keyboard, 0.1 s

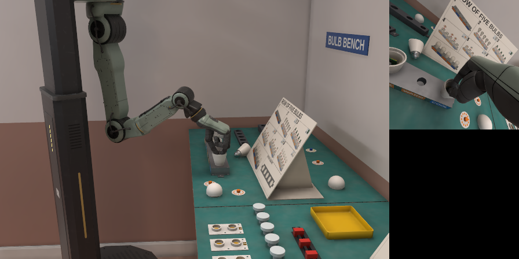R 89 511 1444, 5 100 -1, 99 -5 -9, 0, tips 20 46 147, 22 67 149, 8 52 83, -13 49 74. Base. Camera 593, 0 28 96, 100 2 0

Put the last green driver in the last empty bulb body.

> r1
